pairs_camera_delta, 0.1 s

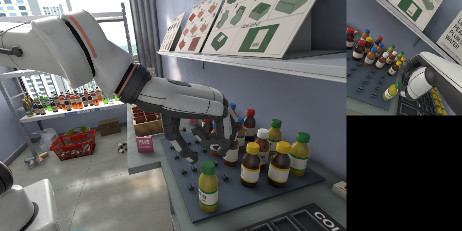R 70 75 359, 32 85 41, 93 -36 4, 40, tips 21 36 176, 33 97 178, 9 97 178, -14 57 94, -30 56 84. Base. Camera 1219, -8 -92 -39

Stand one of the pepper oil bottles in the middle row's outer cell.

position x=+4 y=+16 z=+2 grip=+1 thumb thumb_x=+0 thumb_y=+0 thumb_z=+0 index index_x=+0 index_y=+0 index_z=+0 middle middle_x=+0 middle_y=-1 middle_z=+0 ring ring_x=+0 ring_y=+0 ring_z=+0 little little_x=+0 little_y=+0 little_z=+0 | base forward=+0 left=+0 turn_left=+0.0
